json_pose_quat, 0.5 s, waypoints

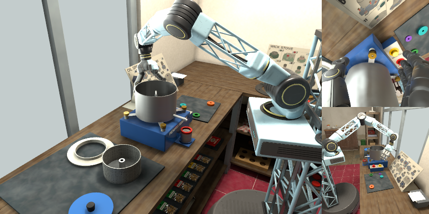R 679 -245 179, -19 19 -96, -86 -50 7, 147, tips 0 -87 176, 30 83 178, 0 84 179, -30 84 178. Base. Camera 375 1023 755, 17 -87 -46, -98 -20 1
{"arm": {"position": [0.679, -0.245, 0.179], "rotation": [0.033, -0.857, 0.497, 0.131], "gripper": 0.147, "thumb": [0.000, -0.087, 0.176], "index": [0.030, 0.083, 0.178], "middle": [0.000, 0.084, 0.179], "ring": [-0.030, 0.084, 0.178]}, "base": [0.000, 0.000, 0.000]}

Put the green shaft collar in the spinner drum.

{"arm": {"position": [0.632, -0.276, 0.188], "rotation": [0.036, -0.906, 0.408, 0.107], "gripper": 0.114, "thumb": [0.000, -0.072, 0.176], "index": [0.030, 0.063, 0.177], "middle": [0.000, 0.064, 0.178], "ring": [-0.030, 0.063, 0.178]}}
